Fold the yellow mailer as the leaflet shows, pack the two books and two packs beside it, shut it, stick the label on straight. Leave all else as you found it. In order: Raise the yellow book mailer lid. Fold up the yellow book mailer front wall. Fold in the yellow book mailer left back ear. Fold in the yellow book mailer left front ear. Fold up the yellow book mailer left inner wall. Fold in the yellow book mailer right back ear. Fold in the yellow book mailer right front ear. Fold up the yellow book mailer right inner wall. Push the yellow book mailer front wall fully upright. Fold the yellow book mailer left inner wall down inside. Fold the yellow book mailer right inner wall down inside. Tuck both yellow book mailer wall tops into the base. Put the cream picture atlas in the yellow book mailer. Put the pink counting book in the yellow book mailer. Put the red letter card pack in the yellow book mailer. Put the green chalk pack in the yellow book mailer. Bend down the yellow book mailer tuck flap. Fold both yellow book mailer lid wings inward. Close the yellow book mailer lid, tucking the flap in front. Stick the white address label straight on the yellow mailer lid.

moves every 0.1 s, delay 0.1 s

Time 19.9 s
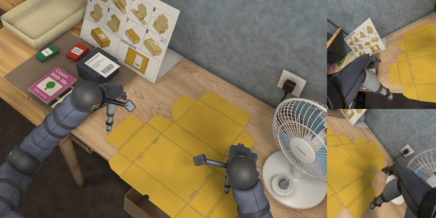C554 R548739370500600500528500596096t515488623i521606624m504606625r487607622l472604602e566746294 L464724411500600500472500404096t515512623i521394624m504394625r487393622l472396602e402732374

hold
R500498500 L500498500
R500493500e500493500 L500493500e500493500
R500486500e500486499 L500486500e500486500
R500480499e500480500 L500479499e500480500
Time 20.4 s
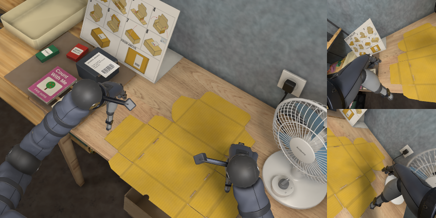C554 R548737370500600500528500596096t515488623i521606624m504606625r487607622l472604602e566745295 L464722411500600500472500404096t515512623i521394624m504394625r487393622l472396602e402730374

R500475499e500478502 L499475499e501477501
R500475500e500478503 L500476500e501477501
R499479500e500480501 L500479500e501479500
R499481500e500480500 L500481500e500481500
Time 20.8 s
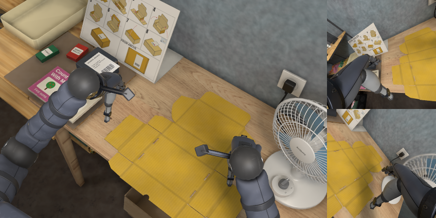C554 R548727370500600500528500596096t515488623i521606624m504606625r487607622l472604602e566736295 L464711411500600500472500404096t515512623i521394624m504394625r487393622l472396602e402721374

R500480500e500480500 L500480500e500481500
R500480500e500480500 L500480500e500480500
R500480500e500480500 L500480500e500480500
R500481500e500481500 L499481500e499481500
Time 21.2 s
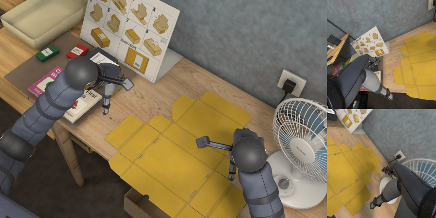C554 R548718370500600500528500596096t515488623i521606624m504606625r487607622l472604602e566727295 L465702411500600500472500404096t515512623i521394624m504394625r487393622l472396602e403712374

R500482500e500482499 L499482500e499482500
R500481500e500481500 L500481500e500481500
R500480500e500481500 L500481500e500481500
R500481500e500481499 L500482499e500482500
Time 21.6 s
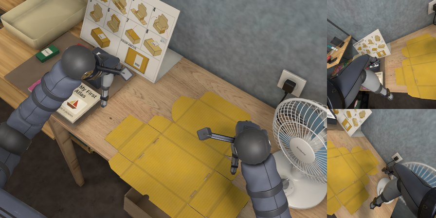C554 R548709370500600500528500596096t515488623i521606624m504606625r487607622l472604602e566718295 L464694411500600500472500404096t515512623i521394624m504394625r487393622l472396602e402703374

R500486500e500483497 L500486500e498485499
R500492500e500489496 L500492500e498490499
hold
R500500500
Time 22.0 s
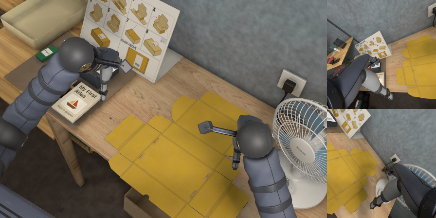C554 R548704370500600500528500596096t515488623i521606624m504606625r487607622l472604602e566711294 L464689411500600500472500404096t515512623i521394624m504394625r487393622l472396602e402697374

hold
hold
hold
Lm500501500
Li498500500m500515500r500508501l500501501
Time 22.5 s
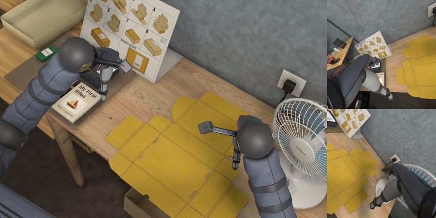C554 R548704370500600500528500596096t515488623i521606624m504606625r487607622l472604602e566711294 L464689411500600500472500404096t515512623i521394624m504394625r487393622l472396602e402697374

Li496500500m500547485r500538496l502520507
Li495500500m501554465r502562471l505552498
Lm502539454r502551451l507561471
Li498500500m502515466r503523453l505538452
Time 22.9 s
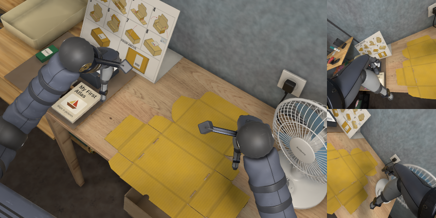C554 R548705370500600500528500596096t515488623i521606624m504606625r487607622l472604602e566711294 L464689411500600500472500404075t515512623i517395624m505448599r488449603l475438606e402697374

Ll502511465
Ll500499484
Lr500500498l501500498
Rm500499500 Lr500500499l500500498
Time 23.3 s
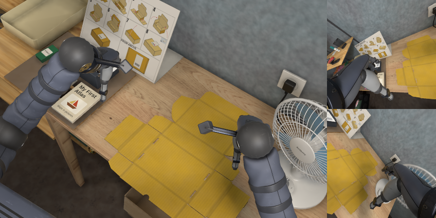C554 R548704370500600500528500596096t515488623i521606624m504606625r487607622l472604602e566711294 L464689411500600500472500404072t515512623i515394624m506456575r490460567l479461561e402697374

Ri498500500m500485500r500492501l500499501
Ri496500500m500453485r500462496l502480507
Ri495500500m501446465r502438470l505448498 Ll500500499
Rm503461454r503449450l507439471
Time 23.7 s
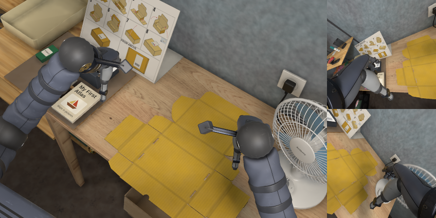C554 R548704370500600500528500596085t515488623i518605624m504570617r487578620l473590608e566711294 L464689411500600500472500404072t515512623i515394624m506456574r490460566l478461560e402697374

Ri498500500m502484466r503477453l505462452
Rl502489465
Rm500499495r500500492l500501484
hold
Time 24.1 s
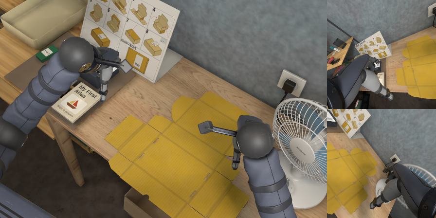C554 R548704370500600500528500596071t515488623i515605624m506543575r490540567l479538563e566711294 L464689411500600500472500404072t515512623i515394624m506456574r490460566l478461560e402697374

R494506498501497497500t500508501i500492501e503500494 L498505500499501500500t500492502i500508502
R483517494501492493500t500512502i500489502l500500499e507500484 L496515501498503500500t500488502i500511502e486505500
R475524492502488490500t500513500i500487500e505504482 L494522501498505500500t500489501i500513501e478505501
R473526492502486490500t500506500i500494500 L493523501497505501500t500491498i500511494e477504500
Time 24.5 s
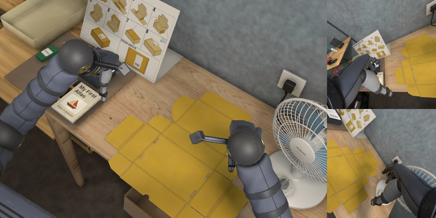C554 R544709369507600502521497598057t515497625i515596625m506543574r490540567l478539560e568711291 L464693411500600498469498405057t515503625i515404626m506456574r490460566l478461560e399698374

R473526491502486490500t500504500i500496499 L494523501497505501500t500491493i500510489e478503500
R475526491502487489500t500503500i500497500 L495523501497505500500t500489487i500505492e478503499
R475527491502487489500t500507500i500493500m500500499r500500498l501500499 L494524500497505500500t500495492i500503492e481506498
R474527492502487490500t500501499i499500500m500501500r500500499l501500500 L494523501497505500500t500497493i500503494e485510496
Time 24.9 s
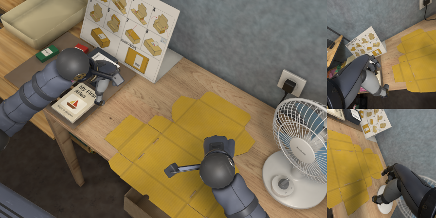C554 R533721365523597508499492600047t515504624i515589625m506543574r490540566l478539560e567716285 L461704411498600494462494408037t516489615i515417616m506456574r490460566l478461560e390699374

R474527492502487490500t499499499m500500501 L494523501497505500500t500497498i500503499
R474526491502487490500t500498499i500503499m500500501r500500501 L494523501497505500500t500492497i500506500m500500498r500500498l501499498
R474527491502486490500t499499499e491516491 L494524501497505501500t500498499i500502499m500501500r500500499l501500500
R475527491502486489500t500499500e490517491 L494523501498505501500t500497499i501504497m500500498r500500498l500500499
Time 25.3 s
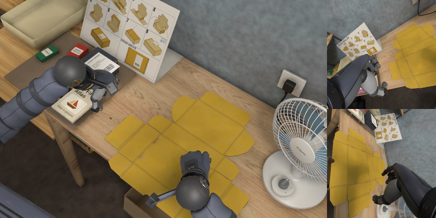C554 R522733362536592517478491597046t515505623i515589624m506544575r490540566l479539560e565720281 L458714411497599489454489412029t516484611i515423612m506456573r490460565l479461559e384704372

R475527491502487489500 L494523501498505500500t500495499i501506497m500500497r500500497l500500497
R475526491503487490500 L495524501497505500500t500503499i500497500m500500501r500500501l500500501
R475527491503487490500 L494524501497504501500t500505499
R475527491502487489500 L494523501497504501500l500500502
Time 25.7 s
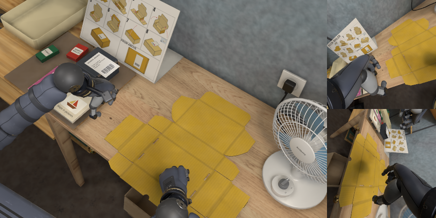C554 R511744359546584528457493590047t515504623i515589624m506544575r490540566l479539560e561727277 L456725412495599486448485416028t516483610i516424610m506457573r490460565l479461559e380709369

R475527491502487489500 L495523501497505500500
R475527491502487490500 L494523501497505500500
R481521493501489492500 L495518500498504500500
R491510496 L498508500
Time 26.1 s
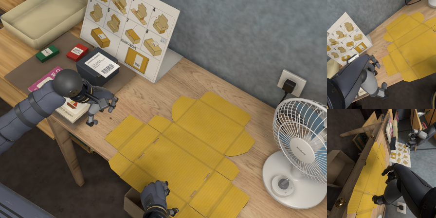C554 R500756355552575540440499580047t515504623i515589624m506544575r490540566l479539560e557732275 L453735412493598482442481420033t516487610i516420611m506457574r490460566l479461560e377713367

hold
hold
hold
B500500503
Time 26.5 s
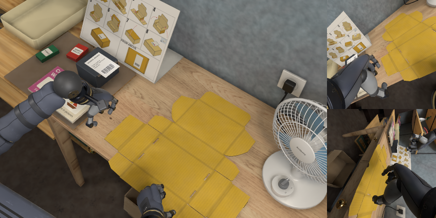C554 R499757355552574541438500578047t515504623i515589624m506544575r490540566l479539560e556733274 L453736412493598481442481421033t516487610i516420611m506457574r490460566l479461560e377714366

B501500512
B503500525
B504500537
R499500502 L498501501 B505500548
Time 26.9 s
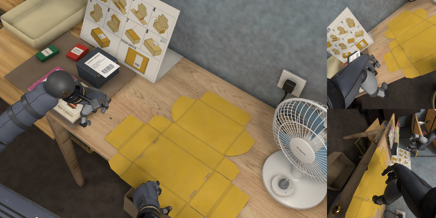C554 R495757358550575544434500575047t515504623i515589624m506544575r490540566l479539560e556733279 L446736413494598481446481418033t516487610i516420611m506457574r490460566l479461560e373714364

B506500558
L498500500 B507500566
R499500500 B507500571
B508501574
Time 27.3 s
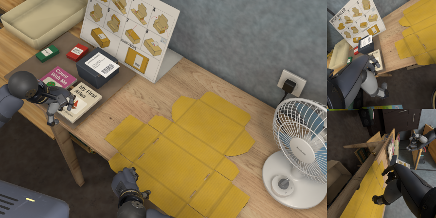C554 R477757370541575552421500562047t515504623i515589624m506544575r490540566l479539560e552733301 L418736414498598481462481410033t516487610i516420611m506457574r490460566l479461560e357714354

B508501575
R500500499501499500500 B508501574
R500500499 B507501570
R500500499500500500500 B507500564
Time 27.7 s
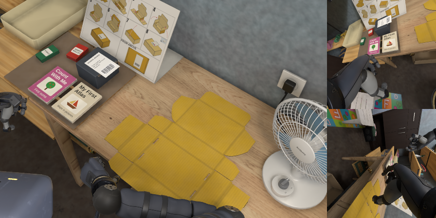C554 R452757379528574561409500541047t515504623i515589624m506544575r490540566l479539560e541733329 L384736409502598480483481403033t516487610i516420611m506457574r490460566l479461560e339714336

B506500557
B505500548
R501499500 B504500537
L502499500 B503500524
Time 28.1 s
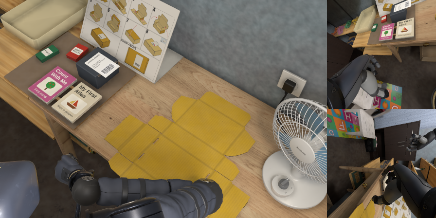C554 R433757381518574565404500526047t515504623i515589624m506544575r490540566l479539560e528733348 L361736400506598481499481402033t516487610i516420611m506457574r490460566l479461560e328714319

B501500512
R502500500 B506500502
B518500499
R500501502 L500501502 B533500499
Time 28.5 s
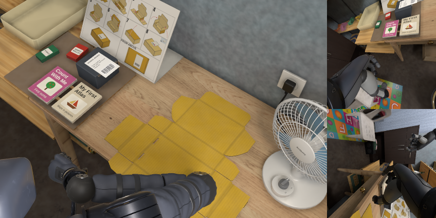C554 R429756382515574565403500523047t515504623i515589624m506544575r490540566l479539560e524733354 L357735399506598482502482402033t516487610i516420611m506457574r490460566l479461560e325714316

B546500500
L498504504499500500500 B553500500
B554500500
B549500499
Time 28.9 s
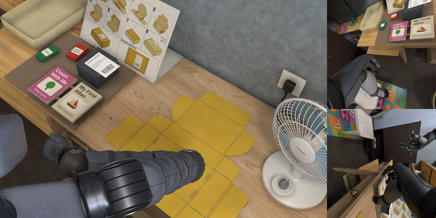C554 R421757403515574565403500523047t515504623i515589624m506544575r490540566l479539560e517733371 L349736419506598481502481402033t516487610i516420611m506457574r490460566l479461560e319714333

B539500499
L501498498 B525500500
B511500500
B502500495
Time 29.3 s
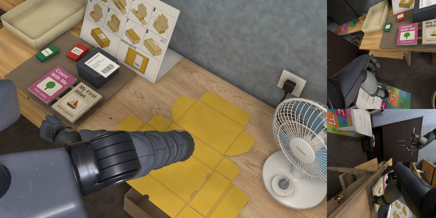C554 R416757417516575565403500523047t515504623i515589624m506544575r490540566l479539560e511733387 L344736434506598481502480402033t516487610i516420611m506457574r490460566l479461560e313714349

B500500486
B501500476
B502500467
L501501502 B502500459
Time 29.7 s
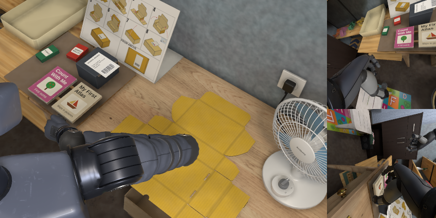C554 R422757417519574564404500528047t515504623i515589624m506544575r490540566l479539560e514733384 L351736437505598481497481402033t516487610i516420611m506457574r490460566l479461560e314714354

R501500500500501500500 B503500451
B503500444
L501500501 B504500438
R501500500 B505500433
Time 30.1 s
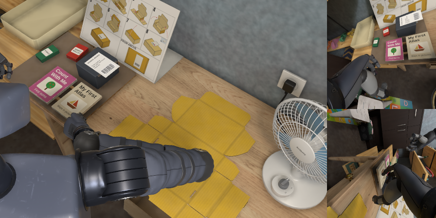C554 R439757417529574560410500544047t515504623i515589624m506544575r490540566l479539560e524733372 L372736448502598480482481403033t516487610i516420611m506457574r490460566l479461560e322714371

B505500428
B505500424
L501499499 B505500422
B505500420
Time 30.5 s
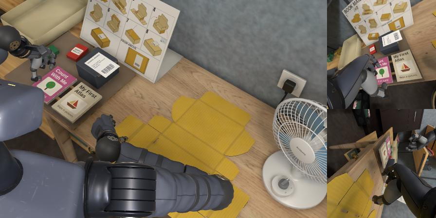C554 R463757414542574552422500563047t515504623i515589624m506544575r490540566l479539560e535733351 L405736460497598480461481410033t516487610i516420611m506457574r490460566l479461560e338714395

B505500419
B505500419
B505500421
B505500424
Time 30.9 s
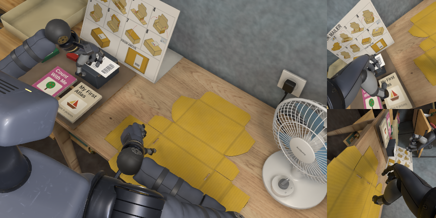C554 R488757404553574540440500580047t515504623i515589624m506544575r490540566l479539560e542733325 L443736462493598482440481422033t516487610i516420611m506457574r490460566l479461560e362714416

B505500428
B505500433
B504500438
L499500500 B504500444
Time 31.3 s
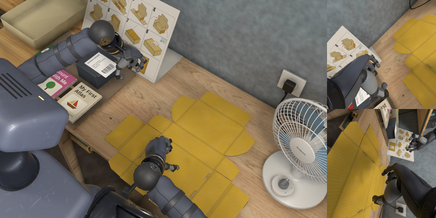C554 R507757390561574528458500591047t515504623i515589624m506544575r490540566l479539560e543733301 L475736457489598484425481437033t516487610i516420611m506457574r490460566l479461560e388714429

B503500452
B503500460
R499500501 L498500500 B502500469
B502500477
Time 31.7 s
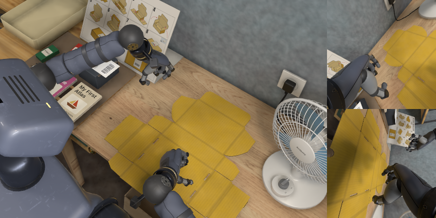C554 R517757379564574519471500596047t515504623i515589624m506544575r490540566l479539560e540733285 L495736450487598486417481448033t516487610i516420611m506457574r490460566l479461560e406714435

B501500486
L499499501
hold
hold
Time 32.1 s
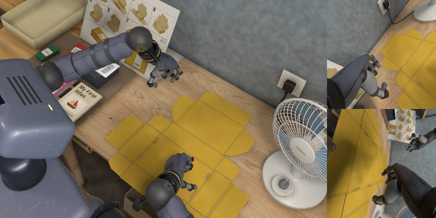C554 R520757377565574517475500597047t515504623i515589624m506544575r490540566l479539560e539733280 L500736448486598486415481451033t516487610i516420611m506457574r490460566l479461560e412714436

hold
hold
R499501499 L502502502
R494505494 L511514511
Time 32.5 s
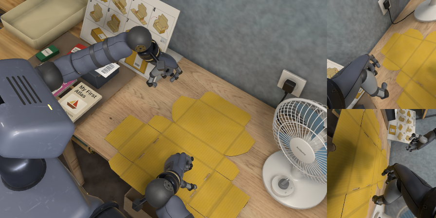C554 R519757377565574517475500597047t515504623i515589624m506544575r490540566l479539560e539733280 L500736448486598486415481451033t516487610i516420611m506457574r490460566l479461560e412714436

R488511490500499500500 L522528521
R487514488 L527534527500499500500
R489513489500499500500 L527534528
R490513490 L526534526
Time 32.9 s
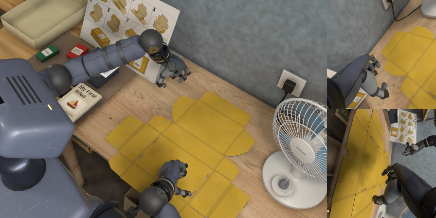C554 R515762373565574518474500596047t515504623i515589624m506544575r490540566l479539560e536735277 L509748458486598485415480451033t516487610i516420611m506456574r490460566l479461560e418714434

R491513491500499500500 L524534524
R493513492 L518534518501499499500
R494513493 L512534512
R494513493 L506534506
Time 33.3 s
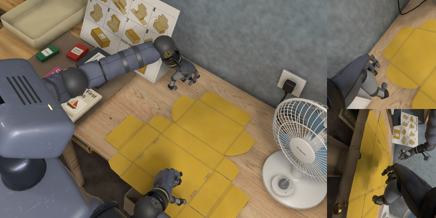C554 R511767369564574518473500596047t515504623i515589624m506544575r490540566l479539560e534736272 L518763466486598485416480450033t516487610i516420611m506456574r490460566l479461560e430713430

R495512494 L502530502
R497507497 L500518500
R499502499 L500506501
L500501501501500500500
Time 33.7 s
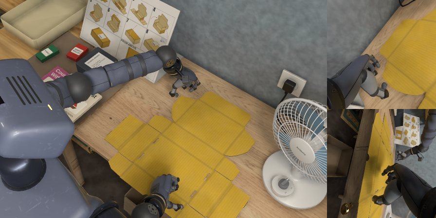C554 R509771367564574518473500596047t515504623i515589624m506544575r490540566l479539560e532736270 L519773467486598485416481450033t516487610i516420611m506456574r490460566l479461560e434715427

hold
R500501500
R500504500 L500502499
R500507500 L500503499
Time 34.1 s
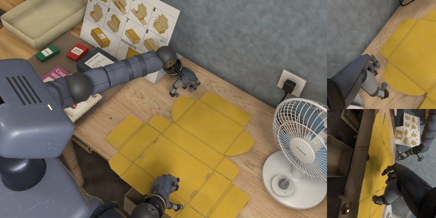C554 R509772367564574518473500596047t515504623i515589624m506544575r490540566l479539560e532736270 L519773468486598486416481450033t516487610i516420611m506456574r490460566l479461560e434715426

R500509500 L500504500
R500509500 L500504500
R500509500 L501504499
R500508500 L501503499
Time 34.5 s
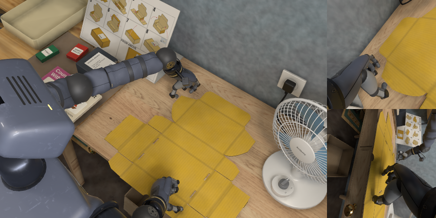C554 R510776367564574518473500596048t514504623i515589624m506544575r490540566l479539560e531737269 L519775467486598486416481450033t516487610i516420611m506456574r490460566l479461560e435715426

R501507500t499501500 L500502500
hold
R502506500
Rt502502500i503501501
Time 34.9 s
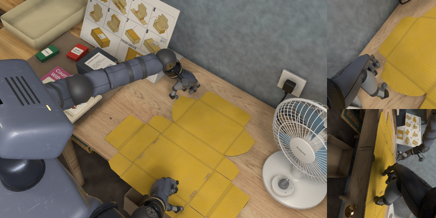C554 R509776367565574519473499596047t511504623i513588624m506544575r490540566l479539560e530737269 L519776467486598486416481450033t516487610i516420611m506456574r490460566l479461560e435716426

Rt503502500
Rt504502500i504502501
Rt505502500 L501501501
Ri505502501 L502501502
Rt505502500 L502501501
Rt506501499i505502500
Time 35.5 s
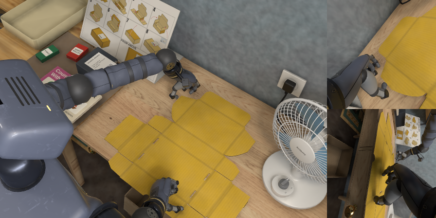C554 R509776367565574520472499596047t511504623i514589624m506544575r490540566l479539560e531737268 L519776467486598486416481450033t516487610i516420611m506456574r490460566l479461560e435715426

Rt505501500
Rt505501500
L500502501
R501508500i505502501 L500505501
R501509500 L501507501
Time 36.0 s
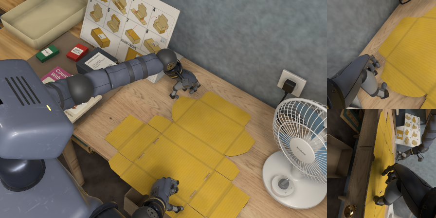C554 R509776367565574520473499596047t512505623i515589624m506544575r490540566l479539560e531737269 L519776467486598486416481450033t516487610i516420611m506456574r490460566l479461560e435715425

R501510500t504501500i505503501 L501508500
R501511499 L500506499
Rt504502500 L499504497
R501511500 L498502495
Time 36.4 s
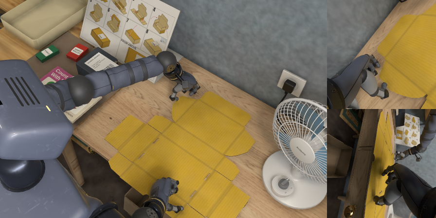C554 R509776367565573520473498596047t511504623i514588624m506544575r490540566l479539560e530737268 L519778467487598486416481450033t516487610i516420611m506456574r490460566l479461560e436716425

Rt504501501 L498502494i499499500
L498502494
Rt504502500i506504500 L498502494
Rt503502500 L499497494
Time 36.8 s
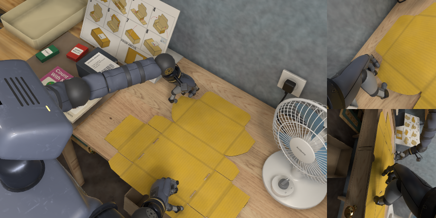C554 R509776367565573520473498596047t511504623i514588624m506544575r490540566l479539560e530737268 L518778464487598486416482449034t516487610i515418610m506456574r490460566l479461560e432719425

L499488495
Ri507505501 L499480495i501506499
Rt503502501i507506501 L499476494i501508499e492494508
L498476492i501510499
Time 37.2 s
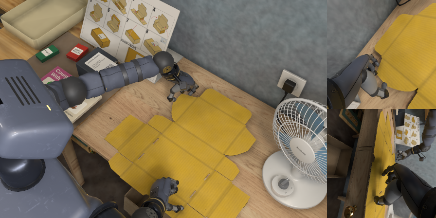C554 R509776367565573520473497596046t510505623i514588624m506544575r490540566l479539560e530737268 L517773463487598487416482449037t516487610i514413611m506456574r490460566l479461560e429719427

Rt502502501 L498479491i502512498
L496481491i502513498
Rt502503500i507508501 L496482490i502514498
Rt502503500 L495483488i502515497
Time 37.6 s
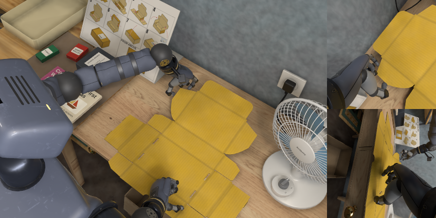C554 R509776367565573520473497596046t510504624i514587624m506544575r490540566l479539560e530737268 L515762461487598487416482448037t516487610i514413611m506456574r490460566l479461560e426717430

Ri508508500 L494484487i502515497
L493485486i502515497
Ri508509500 L493486486i502513498
L493486487i501510499
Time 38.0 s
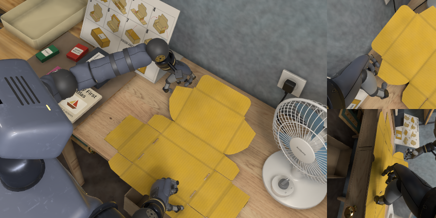C554 R509776367565573521473497596045t510506623i515588624m506544575r490540566l479539560e530737268 L512754457487598487416483448033t515487610i516421609m506456574r490460566l479461560e422717432

Rt502501500 L492486488i501506500
Ri509508500 L494488493i499495502
Rt502500500 L498495498i499490502
Li499491502
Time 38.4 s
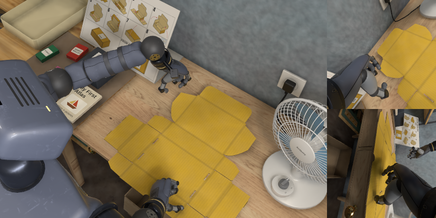C554 R509776367565573521473497596045t509506623i515589624m506544575r490540566l479539560e530737268 L509747452487598486416482450029t515487610i517429609m506456574r490460566l479461560e419717433

Rt502499500
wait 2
Ri508508500
L501502502
Rt501499500
L501502502
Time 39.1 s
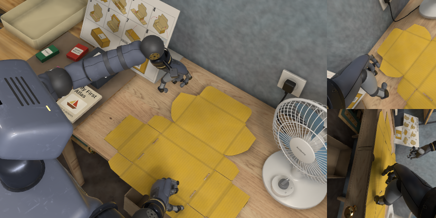C554 R509776367565573521473496596045t510506623i515589624m506544575r490540566l479539560e530737268 L509747452486598486416481450033t516487610i516420611m506456574r490460566l479461560e419716433

hold
Ri508509500
L503503504
L511509517
Rt502499501 L520516531
